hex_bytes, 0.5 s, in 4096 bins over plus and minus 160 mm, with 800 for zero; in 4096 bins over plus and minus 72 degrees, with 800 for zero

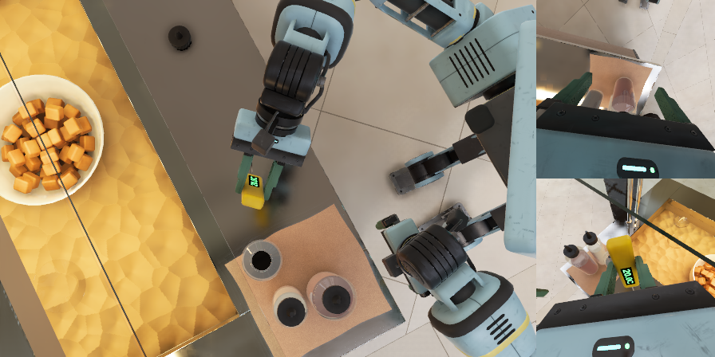R -29 887 97, -28 64 -71, -96 -17 23, 33. L 225 1006 -11, 0 100 0, 46 0 -89, 110. Camera 1259, -1 99 12, 100 1 0

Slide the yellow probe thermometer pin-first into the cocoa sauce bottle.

C7064283176AA208A5FD7800800800800800800000
